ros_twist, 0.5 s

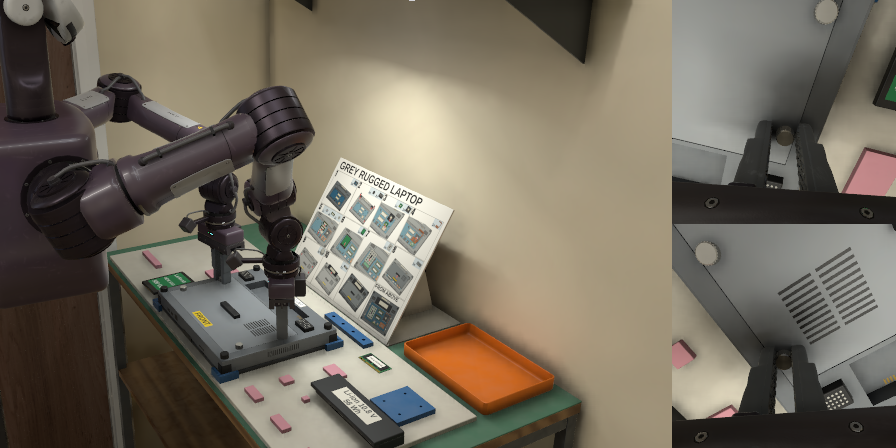R 445 -68 841, 0 0 -100, 39 92 0, 12. L 424 213 841, 0 0 -100, -27 96 0, 19. Base. Camera -70 -1274 1564, 43 83 -36, 89 -46 1

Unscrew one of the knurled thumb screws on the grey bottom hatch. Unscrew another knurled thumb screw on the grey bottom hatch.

right_twist: {linear: {x: 0.001, y: 0.000, z: 0.001}, angular: {x: 0.01, y: 0.02, z: 0.01}}
right_gripper: {position: 0.023}
left_twist: {linear: {x: 0.000, y: -0.001, z: 0.000}, angular: {x: 0.00, y: 0.00, z: 0.01}}
left_gripper: {position: 0.023}
cmd_vel: {linear: {x: 0.000, y: 0.000}, angular: {z: 0.000}}
